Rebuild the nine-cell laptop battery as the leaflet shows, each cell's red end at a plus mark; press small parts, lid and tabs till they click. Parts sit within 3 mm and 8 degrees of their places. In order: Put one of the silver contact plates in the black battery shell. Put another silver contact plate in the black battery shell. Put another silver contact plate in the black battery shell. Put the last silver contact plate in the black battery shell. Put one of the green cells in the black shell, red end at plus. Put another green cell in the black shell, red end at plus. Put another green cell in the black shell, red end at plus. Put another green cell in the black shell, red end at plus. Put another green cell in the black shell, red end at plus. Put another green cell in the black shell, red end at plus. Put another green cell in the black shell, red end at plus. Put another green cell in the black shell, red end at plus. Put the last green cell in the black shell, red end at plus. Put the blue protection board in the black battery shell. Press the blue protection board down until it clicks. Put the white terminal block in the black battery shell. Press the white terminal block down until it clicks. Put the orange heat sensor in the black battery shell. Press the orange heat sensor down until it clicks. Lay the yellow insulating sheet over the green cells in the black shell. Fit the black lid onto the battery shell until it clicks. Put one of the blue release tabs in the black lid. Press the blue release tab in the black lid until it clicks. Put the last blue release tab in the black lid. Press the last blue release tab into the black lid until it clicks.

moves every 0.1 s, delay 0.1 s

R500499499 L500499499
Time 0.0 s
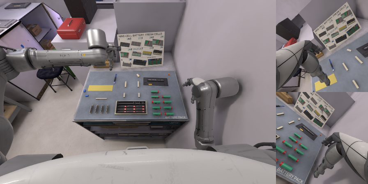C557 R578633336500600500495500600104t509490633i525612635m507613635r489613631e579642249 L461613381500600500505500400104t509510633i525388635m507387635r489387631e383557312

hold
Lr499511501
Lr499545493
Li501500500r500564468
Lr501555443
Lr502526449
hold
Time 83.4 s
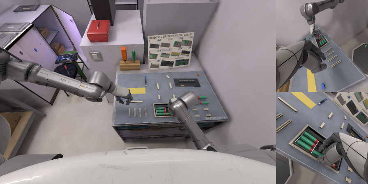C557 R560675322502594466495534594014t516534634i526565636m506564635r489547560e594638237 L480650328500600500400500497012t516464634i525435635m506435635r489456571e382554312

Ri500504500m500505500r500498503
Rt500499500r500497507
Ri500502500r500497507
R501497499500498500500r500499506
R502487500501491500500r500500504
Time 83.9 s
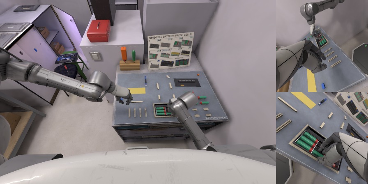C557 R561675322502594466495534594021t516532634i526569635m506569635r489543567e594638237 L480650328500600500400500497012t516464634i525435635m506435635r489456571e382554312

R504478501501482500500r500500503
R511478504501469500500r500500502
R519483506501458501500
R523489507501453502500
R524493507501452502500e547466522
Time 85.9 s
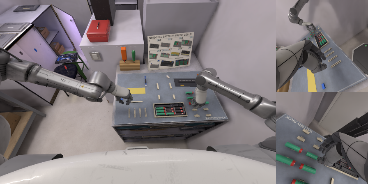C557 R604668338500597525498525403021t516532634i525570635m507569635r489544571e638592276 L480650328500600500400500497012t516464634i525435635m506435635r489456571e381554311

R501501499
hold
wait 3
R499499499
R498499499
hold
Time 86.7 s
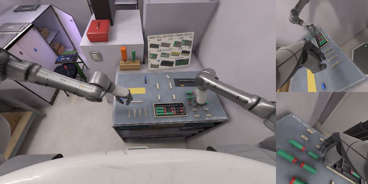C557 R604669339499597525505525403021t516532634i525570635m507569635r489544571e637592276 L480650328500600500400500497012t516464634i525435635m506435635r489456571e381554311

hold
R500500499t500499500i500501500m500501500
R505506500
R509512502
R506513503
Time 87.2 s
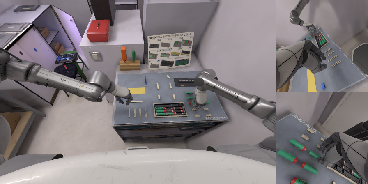C557 R606671339499597525505525403023t515531634i526570635m507570635r489544571e637593276 L480650328500600500400500497012t516464634i525435635m506435635r489456571e381554312

R501511503
R499508502
R499505500
R499502499
hold
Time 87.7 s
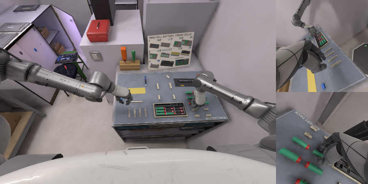C557 R607677340499597525505525403023t515531634i526570635m507570635r489544571e635595277 L480650328500600500400500497012t516464634i525435635m506435635r489456571e381554311

hold
Rt500501500i500498500m500498500
Rt501504501i500495500m500495500
hold
Rt501504500i500495500m500495500
Rt501506500i500495500m500495500
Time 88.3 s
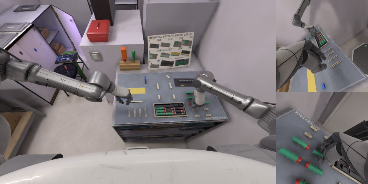C557 R607677341499597525505525403016t516534635i526566635m507566636r489544571e635595277 L480650328500600500400500497012t516464634i525435635m506435635r489456571e381554311

Rt500501500i500495500m500499500
Rt501506498i499498499m499497498
Rt501512496i499496498m499495497r500500497
R499498500500501500500t502517494i499495497m499493496
R497488499500508501500t501516495i499494497m500494497r500500497
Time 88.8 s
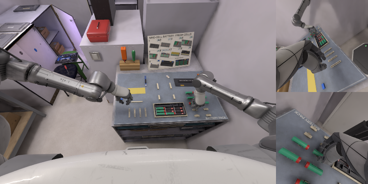C557 R607677341499597525505525403013t516535634i525565635m507564635r489544570e635595277 L480650328500600500400500497012t516464634i525435635m506435635r489456571e381554312

R493478497500517501500t501515496i499493498m500493497r500500497
R485477495501530502500t501514496r500500497
R477482493501542502500t501514496r500500497
R473488492501547503500t501514495r500501497
R472493492501548503500t501514495r500501497
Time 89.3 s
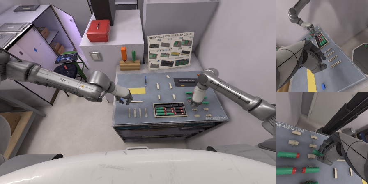C557 R600668339510597524456526414012t516537634i526564636m507564635r489544565e637595274 L480650328500600500400500497012t516464634i525435635m506435635r489456571e381554311

R472495492502549503500t501514495r500501497
R472496492502549502500t501514496e495521471
R473498492503549502500t501513496r500501498e491526469
R474499493503549501500t501513496e487528468
R473499493504549501500t501514496r500502499e481532469
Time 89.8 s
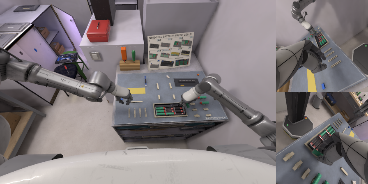C557 R586666335524596512405526483012t516536634i526564635m507564635r489545561e635604260 L480650328500600500400500497012t516464634i525435635m506435635r489456571e381554312

R473499494504549500500t500514496e473536470
R474500493503549499500t500514496e464541473
R473500493503549498500t500514495e454543477
R472501493503549497500t500514495e445543481
R472501493503548497500t500514495e439540486
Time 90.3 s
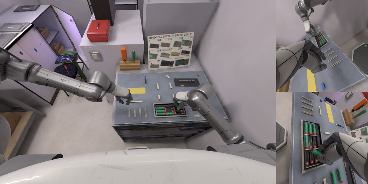C557 R573667331527596491429526565012t516536634i526564636m507564635r489547560e620624245 L480650328500600500400500497012t516464634i525435635m506435635r489456571e381554312

R473502494502545497500t500513496
R475504493501541497500t500513496
R481506495501533497500t500513496
R488508496501524497500t500514496
R494505497500513498500t500514496
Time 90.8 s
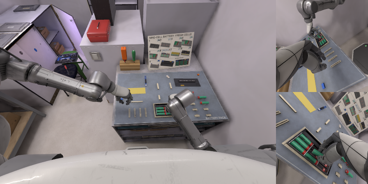C557 R562669328518595476492526596012t516536634i526564635m507564635r489547560e590640240 L480650328500600500400500497012t516464634i525435635m506435635r489456571e382554312

Rt500514496
Rt500514496
Rt500514495i498492497
Rt500513495
Rt500513496
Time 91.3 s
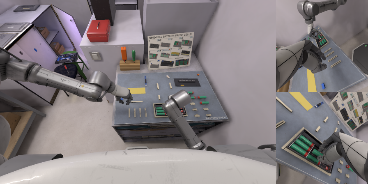C557 R560670327518595475500526597012t516536634i525564635m507564635r489547560e585641239 L480650328500600500400500497012t516464634i525435635m506435635r489456571e382554312

R501500500t500514496i499493498
Rt500514496m499494498
Rt500514496
Rt500514496
Rt500514496i499493497
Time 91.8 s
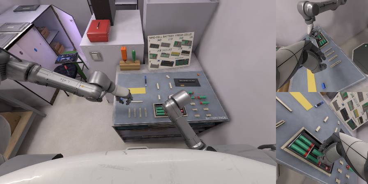C557 R561670327518595475499526597012t516536634i525564635m507564635r489547560e585641240 L480650328500600500400500497012t516464634i525435635m506435635r489456571e382554312

Rt500514496
R501501498t499514496
R501505498t499514496
R501507498501500500500t499514496
R500506499t499514495
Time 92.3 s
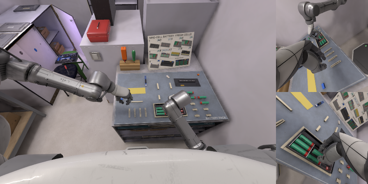C557 R561672327518595475499526597012t516536634i525564635m507564635r489547560e586641239 L480650328500600500400500497012t516464634i525435635m506435635r489456571e382554312

R499503499t499514495
R497501499t499514495
R497500499500500501500t499514496
R498499499500500503500t499514496
R500499499500500506500t499514496
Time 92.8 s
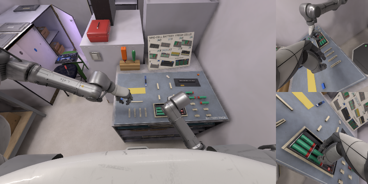C557 R560673327517595475499525597012t516536634i525564635m507564635r489547560e585641238 L480650328500600500400500497012t516464634i525435635m506435635r489456571e382554312

R502500499500500509500t499514496
R503500499499500510500t498514496i499493498
R503500499499500510500t498514496
R503501499500500507500t498514495
R502503499t498514496
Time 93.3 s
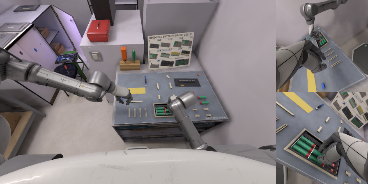C557 R560674327502597474495526596012t516536634i526564635m506564635r489547560e586641236 L480650328500600500400500497012t516464634i525435635m506435635r489456571e382554312

R500503499t498514496
R500502499500500499500t498514496
R500500499t498514495
Rt498514495
Rt498514495
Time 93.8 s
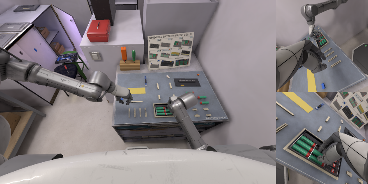C557 R560675327501597474495526596012t516536634i526564635m507564635r489547560e587641235 L480650328500600500400500497012t516464634i525435635m506435635r489456571e382554312

Rt499507498i499496499m500497499
Rt500500501i500499500m500499500
Rt500499500i500501500m500501500
hold
Rt500498500i500503500m500503500r500499501
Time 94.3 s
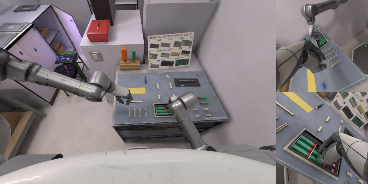C557 R560675327501597474495526596013t516535635i525564635m507564636r489547560e587641235 L480650328500600500400500497012t516464634i525435635m506435635r489456571e382554312

Rt499496500i500505500m500505500r500498505
Ri500504500r500497507
Rr500498507
Rm500502500r500499505
Rm500502500
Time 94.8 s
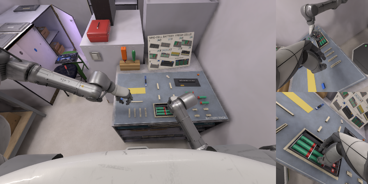C557 R560675327501597474495526596021t515532635i526569635m507568635r489544568e587641235 L480650328500600500400500497012t516464634i525435635m506435635r489456571e382554312

R502493500500496500500r500500501
R505481500500488500500m500503501
R514476502500477500500m500501500
R526480504500464500500r500500501
R535486505500455501500m500499500
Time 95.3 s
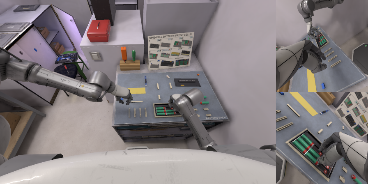C557 R565668328508597475471526592022t515532634i526569635m507571635r489544569e595638238 L480650328500600500400500497012t516464634i525435635m506435635r489456571e382554312

R537491506500452501500r500500502
R536494505500451501500e554460522
R535495505500451501500e545461523
R534496505500452501500e537462525
R533497504500452501500e530465527
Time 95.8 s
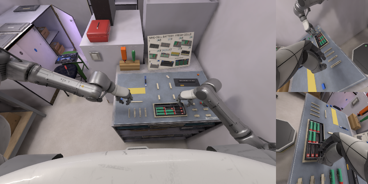C557 R584665332525596491410526534022t515531635i526569635m507570635r489544571e624619248 L480650328500600500400500497012t516464634i525435635m506435635r489456571e381554312

R533498504499451501500e523468528
R534499504499451501500e517471528
R535500504499452500500e512474527
R535500504500452500500e509477525
R536500505500451500500e507479523
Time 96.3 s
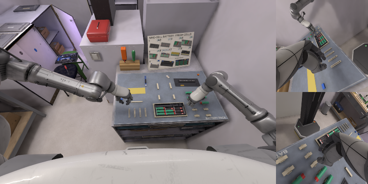C557 R602665335522597514417526450022t515531635i526569635m507570635r489544572e636602261 L480650328500600500400500497012t516464634i525435635m506435635r489456571e381554312

R538500505500451500500e505481522
R537501505499453499500
R536503505499457499500
R531505505500464499500
R523507503500471499500
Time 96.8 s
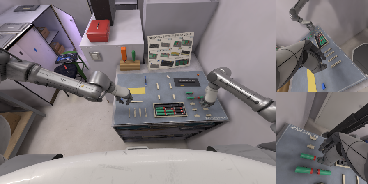C557 R621667339504597525483525405022t515531635i526569635m507570635r489544572e640592270 L480650328500600500400500497012t516464634i525435635m506435635r489456571e381554311

R514506501500481499500
R505503500
hold
hold
hold
